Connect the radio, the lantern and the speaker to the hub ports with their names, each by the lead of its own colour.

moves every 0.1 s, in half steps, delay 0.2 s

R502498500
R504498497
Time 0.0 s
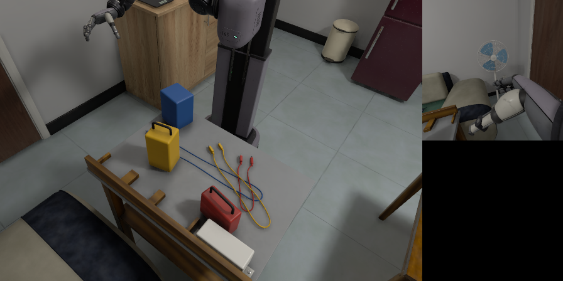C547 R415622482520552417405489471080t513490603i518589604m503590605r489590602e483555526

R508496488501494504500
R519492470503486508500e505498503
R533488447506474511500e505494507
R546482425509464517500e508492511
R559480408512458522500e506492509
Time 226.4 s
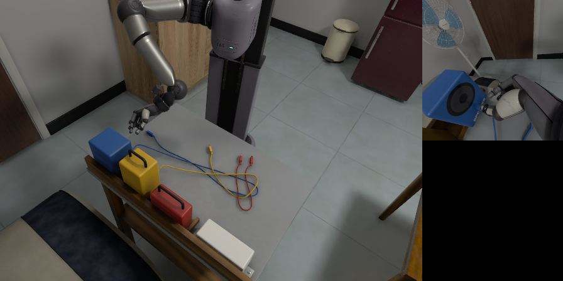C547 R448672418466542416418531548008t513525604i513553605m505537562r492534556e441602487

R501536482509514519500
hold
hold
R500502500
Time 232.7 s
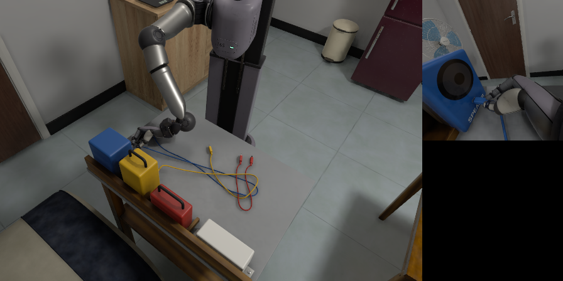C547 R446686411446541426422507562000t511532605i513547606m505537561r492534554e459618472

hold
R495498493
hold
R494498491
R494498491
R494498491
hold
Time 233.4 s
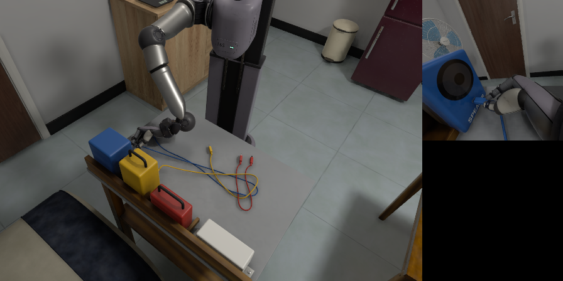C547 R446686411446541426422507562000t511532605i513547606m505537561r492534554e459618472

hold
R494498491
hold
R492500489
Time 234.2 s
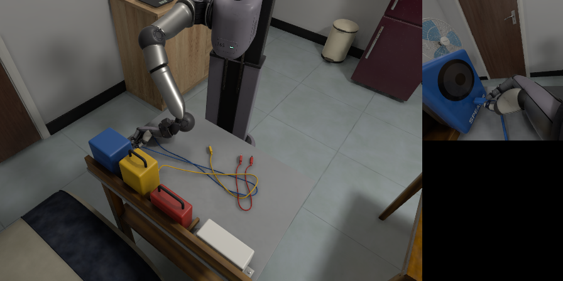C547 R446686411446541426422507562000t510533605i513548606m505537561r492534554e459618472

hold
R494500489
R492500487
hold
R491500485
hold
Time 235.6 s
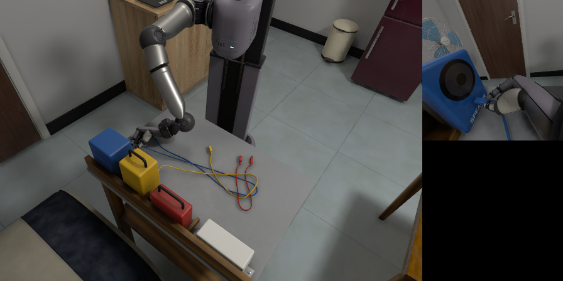C547 R446685410446541426422507562000t510532605i513548606m505537561r492534554e459618472

hold
hold
hold
R492500491
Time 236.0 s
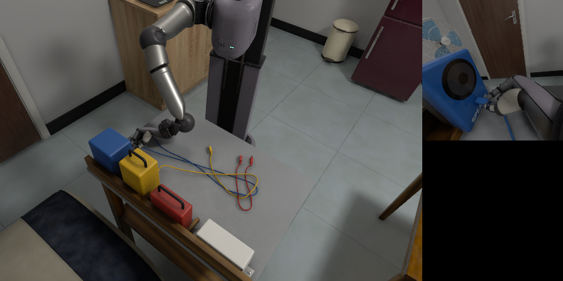C547 R446685410446541426422507562000t507532604i513550607m505537561r492534554e459618472

R495500495
R496500499
R498500500
R500500502
R503498504
hold
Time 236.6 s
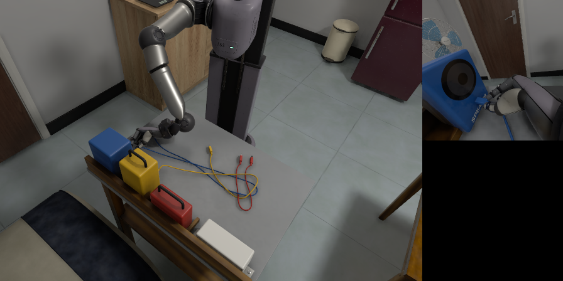C547 R446685410446541426421507561000t508531605i513549607m505537561r492534554e459618472

R500498502
hold
Rt502503499
hold
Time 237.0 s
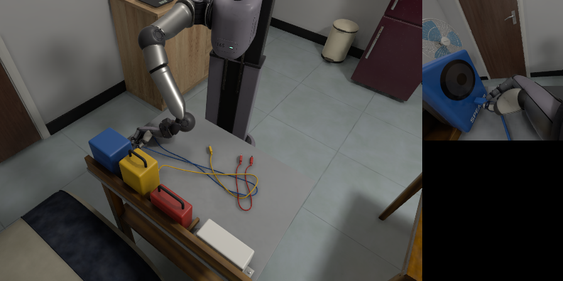C547 R446685410446540426422507562000t511531605i513548606m505537561r492534554e459618472

hold
hold
R502500502
R503500504
R505500505
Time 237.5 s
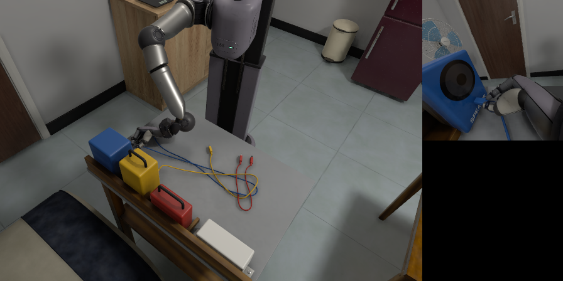C547 R446685411446540426422507562000t511531605i513548606m505537561r492534554e459618472

R505498505
hold
hold
hold
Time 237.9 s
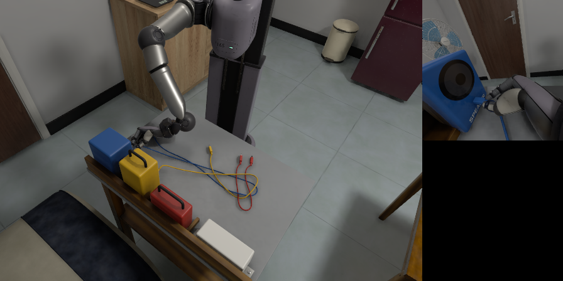C547 R446685411446540426422507562000t512531605i513547606m505537561r492534554e459618472

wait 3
R502498502
hold
hold
R502498500
R500498498
R497500494
R495500495
R495500495
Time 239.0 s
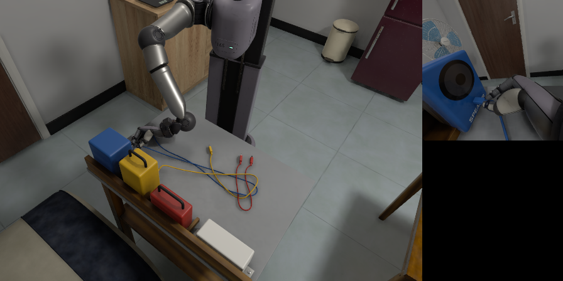C547 R446685411446540426422507562000t512531605i513547606m505537561r492534554e459618472

R495498495
R495498493
R495498493
R492498491
hold
R490500490
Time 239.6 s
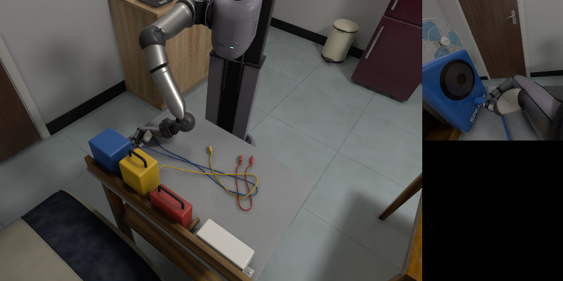C547 R446685410446541426422507562000t512532605i513547606m505537561r492534554e459618472

R490500490500500502500
hold
hold
hold
R492498489
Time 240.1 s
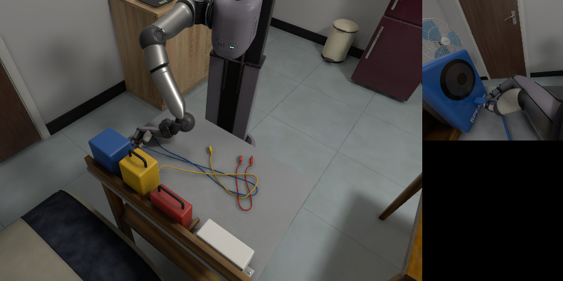C547 R446685410446541426422507562000t511531604i513548606m505537561r492534554e459618472

hold
hold
R490498490
hold
hold
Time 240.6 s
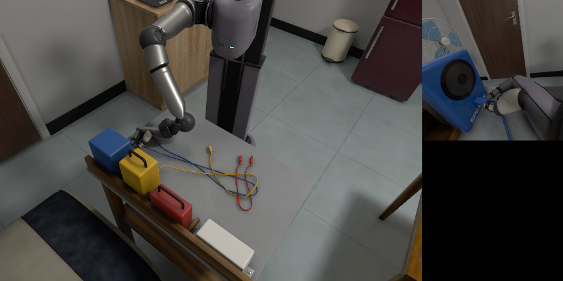C547 R446685410446541427422507562000t511531604i513548606m505537561r492534554e459618472

hold
hold
hold
hold
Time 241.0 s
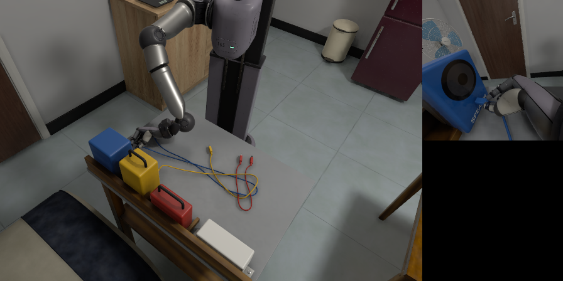C547 R446685410446541426421507561000t509531604i513549607m505537561r492534554e459618472

hold
R495500495
R498500498
R500500502
R503498506
R505498507
R508498509
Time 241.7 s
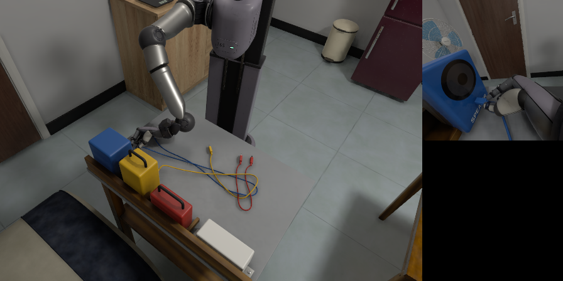C547 R446685410446541426421507561000t510531605i513549607m505537561r492534554e459618472

hold
hold
hold
hold
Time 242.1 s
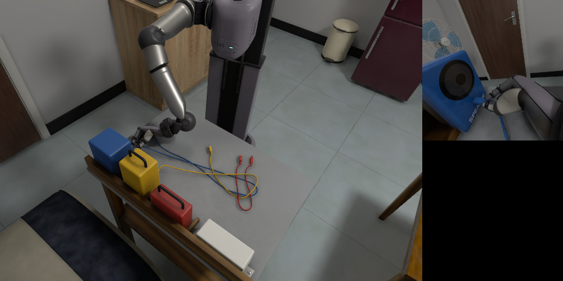C547 R447685411446540426422507562000t513531605i513547606m505537561r492534554e459618472

Ri500499499m500500501
Rt500498500i500502500r500500501
Rt500494500i499506500
Rt500493500i499507500m500500501
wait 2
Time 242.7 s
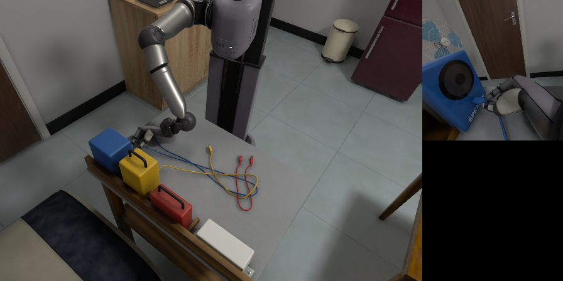C547 R447685411446540426422507562001t513529605i513549606m505537562r492534555e459618472

hold
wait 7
R503492504
R505480507
R511462516
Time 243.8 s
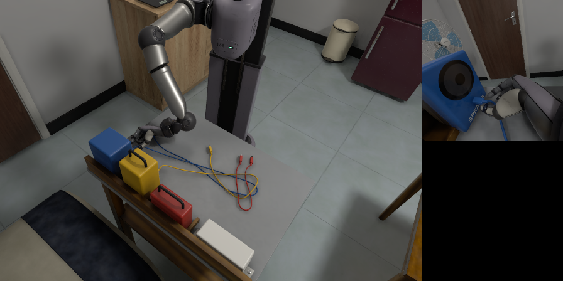C547 R447685411446540426422507562008t513524605i513554606m505537563r492534555e459618472

R521444527
R529432536
R532428541
R527442536
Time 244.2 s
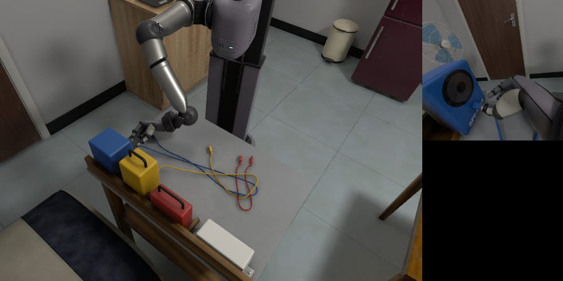C547 R449679414446540426421507562008t513524605i513554606m505537563r492534555e457614473

R516464522
hold
R502496502
hold
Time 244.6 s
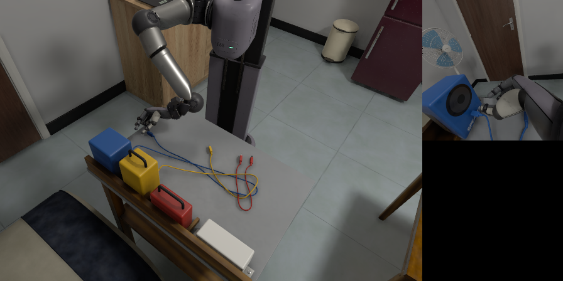C547 R453670420446540426421507562008t513524605i513554606m505537563r492534555e455606475

hold
Rt500499500i500502500
Rt500492501i500511501m499501509
Rt500480502i503523502m498509527
Rt500471499i506529499m498531539
Rt500474497i505523497m500548531
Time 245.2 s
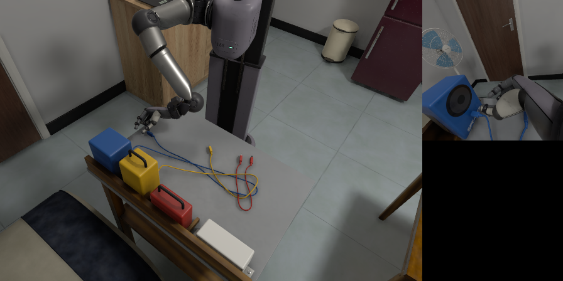C547 R453670420446540426422507562012t513522605i513557606m505537565r492534555e455606475

Ri505512497m502538514
Rm502524501
Rm501510499
hold
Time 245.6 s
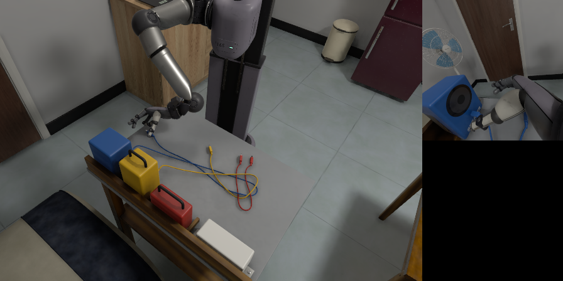C547 R453670420446540426422507562078t513492604i518586605m504579606r492534555e455606475

Rm500502500
Rt500502500i500499500m500499500
R495500505499510496500t500513501i500491501m500490500e508492497
R486504513501526492500t500516501i500486501m500488500e519486491
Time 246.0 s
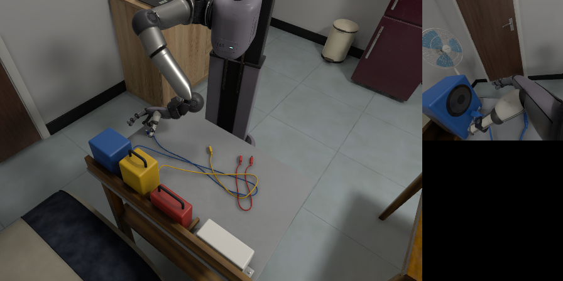C547 R453670420446540426422507562080t512490603i520589604m505589605r492534555e455606475

R477508520504546485500t500514500i500487500m500488500e528480487
R471510529505560481500t500512500i500489500m500488500e528482487
R474514535506570475500t500514500i500489500m500488500e519496491
R480516538507572470500t500514500i500488500m500488500e513504492
